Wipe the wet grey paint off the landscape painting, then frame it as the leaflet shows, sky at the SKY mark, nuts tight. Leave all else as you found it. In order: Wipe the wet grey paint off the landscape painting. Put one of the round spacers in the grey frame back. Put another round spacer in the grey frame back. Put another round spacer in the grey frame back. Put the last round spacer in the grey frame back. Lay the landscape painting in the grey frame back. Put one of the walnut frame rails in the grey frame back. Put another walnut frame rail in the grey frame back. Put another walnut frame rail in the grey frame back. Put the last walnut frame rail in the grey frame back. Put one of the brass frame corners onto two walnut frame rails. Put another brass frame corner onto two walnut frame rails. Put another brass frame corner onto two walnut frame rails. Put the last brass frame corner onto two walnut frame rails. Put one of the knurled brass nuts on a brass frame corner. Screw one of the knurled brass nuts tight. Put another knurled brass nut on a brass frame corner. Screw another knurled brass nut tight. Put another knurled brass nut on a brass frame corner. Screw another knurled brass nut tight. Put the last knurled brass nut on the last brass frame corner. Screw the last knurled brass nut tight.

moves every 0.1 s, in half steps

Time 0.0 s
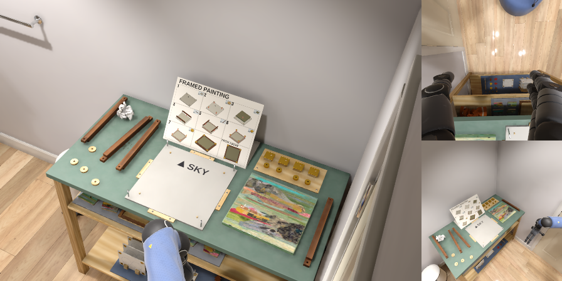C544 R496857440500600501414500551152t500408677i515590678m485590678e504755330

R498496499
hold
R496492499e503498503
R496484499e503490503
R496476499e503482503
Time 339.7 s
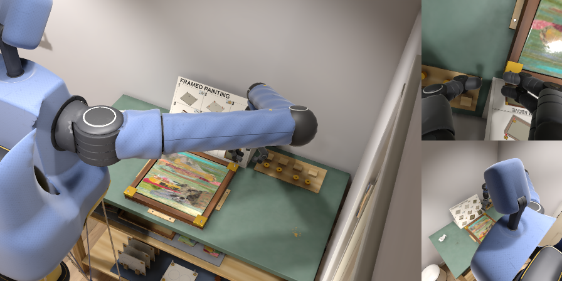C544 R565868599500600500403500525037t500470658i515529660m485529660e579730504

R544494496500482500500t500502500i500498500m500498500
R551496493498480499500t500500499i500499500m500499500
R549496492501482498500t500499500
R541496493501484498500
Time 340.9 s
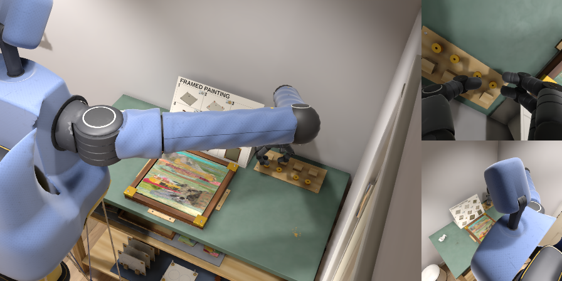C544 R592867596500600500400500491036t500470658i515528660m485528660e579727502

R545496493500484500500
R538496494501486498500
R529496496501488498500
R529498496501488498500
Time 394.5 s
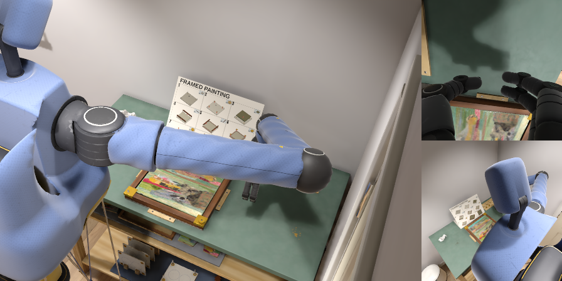C544 R568867555499600500465500406036t500470659i515528660m485529660e581729460

R574498537499532497500
R568496537500530500500
R553496530501524498500
R541496521501520498500
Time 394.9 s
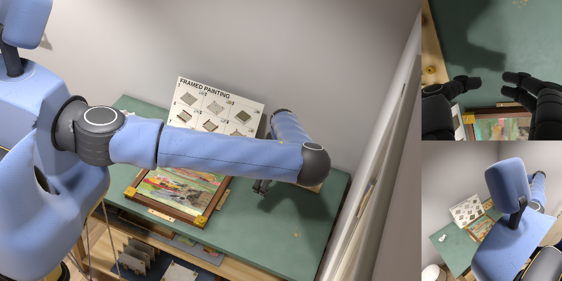C544 R582867562499600500446499416036t500470659i515528660m485529660e581730466

R536496519501518498500
R548496526501522498500
R566496534501530498500e503502546
R568496535501530498500
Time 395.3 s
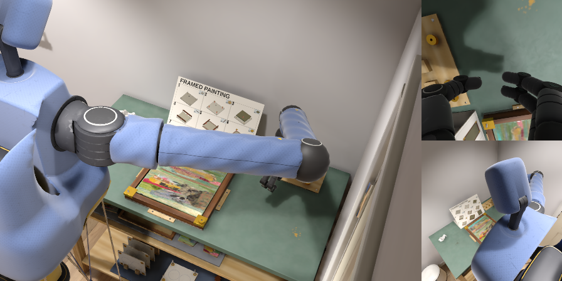C544 R593867568499600500433500426036t500470659i515528660m485529660e582731472

R555496530501524498500
R538496520501518498500
R525494513501514498500
R529496513501514498500
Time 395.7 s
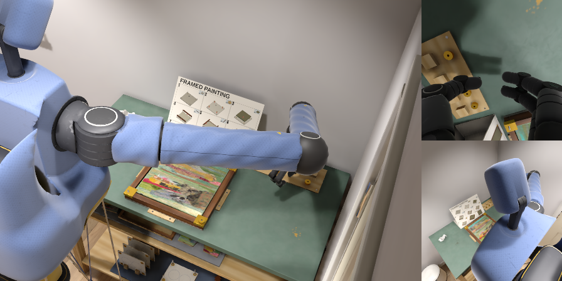C544 R602867573500600500423500437036t500470659i515528660m485529660e582731478

R541500521501518498500
R561506532498528499500
R573512541498534499500
R574516541501534498500
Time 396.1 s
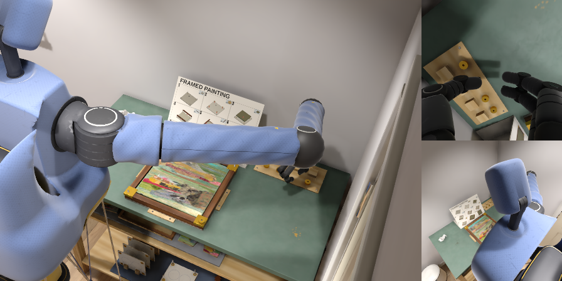C544 R614869579499600500412499452036t500470659i515528660m485529660e581734488

R568516535501530498500
R555516526501526498500
R543512522501520496500
R533514516501516496500
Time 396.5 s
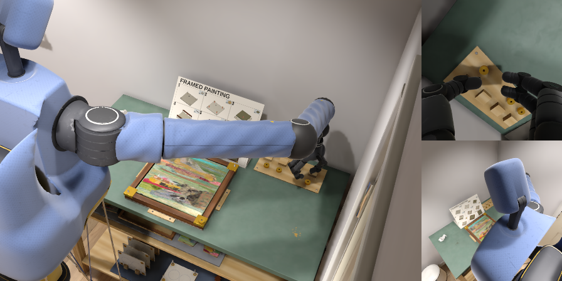C544 R627873586499600500405499470036t500470659i515528660m485529660e579739500

R522516510499512497500
R510518508
R505518504501502498500
R500510500
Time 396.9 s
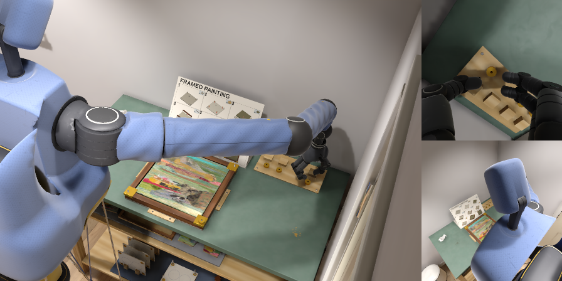C544 R631877588499600500403499475036t500470659i515528660m485529660e577742505

hold
R496496499
hold
hold
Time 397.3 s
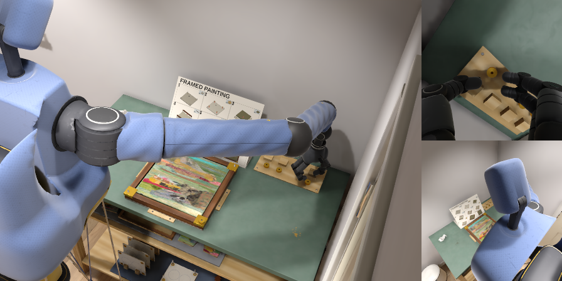C544 R631878588500600500403500475036t500470659i515528660m485529660e577743505

hold
R499510496
R500522494
R501530492
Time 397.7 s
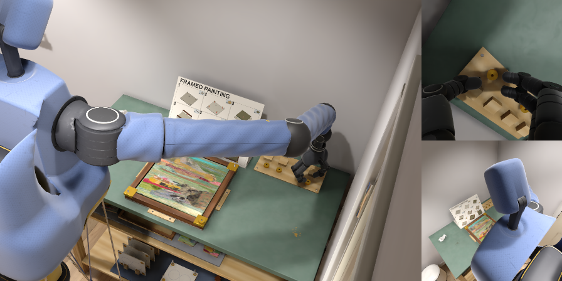C544 R632882587500600500403500475036t500470659i515528660m485529660e577744506

R500528494e490520528
R500524494
R497518497
R497516497
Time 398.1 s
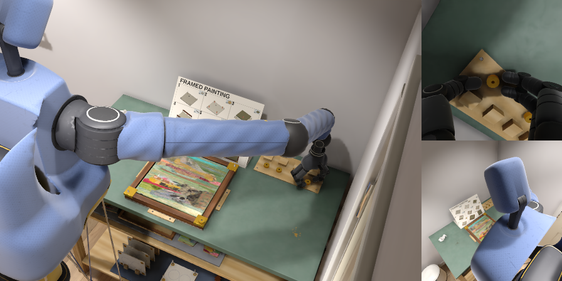C544 R632887586500600500403500475036t500470659i515528660m485529660e576747508

R498512499
hold
R496500499
hold
Rt500504500i500496500m500496500
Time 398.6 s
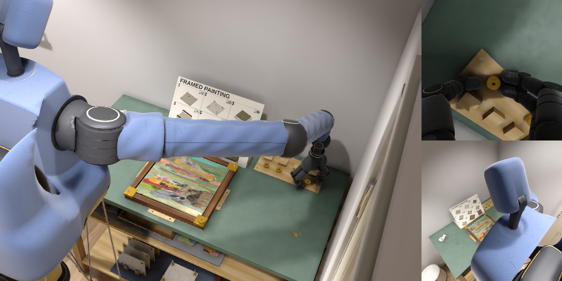C544 R632889587500600500403500475036t500470659i515528660m485529660e575748509

Rt500512500i500488500m500488500
Rm500488500
Rt500509500i500489500m500488500
Rt500503500i500499500m500495500
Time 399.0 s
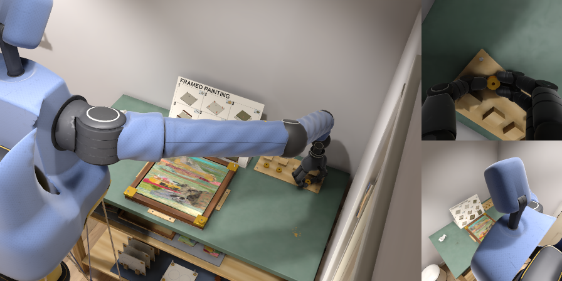C544 R632889587500600500403500475015t500480659i515518661m485517661e575748509

Rt500496499i500499499m500500499
Rt500497498i500498498m500500498
Rt500499498
Rt500502499i500496499m500497499
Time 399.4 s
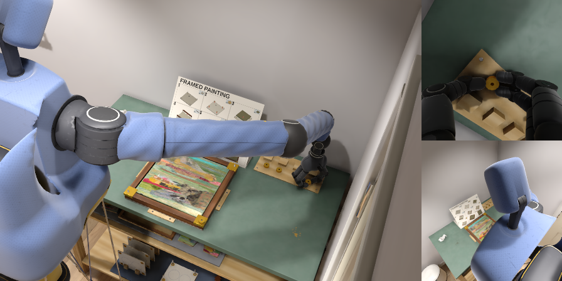C544 R632889587500600500403500475017t500478658i515517659m485517659e575748509

hold
Rm500497500
Rt500503500i500497500
Rt500503499i500497499
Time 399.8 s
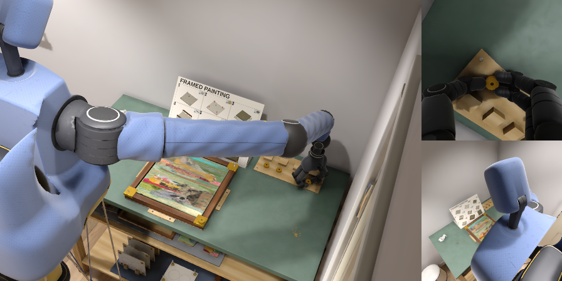C544 R632889587500600500403500475015t500478658i515516660m485516660e575748509

R496492499m500497499
R494478498t500504499i500496499
R491462497500498500500
R480452495500490500500m500497499
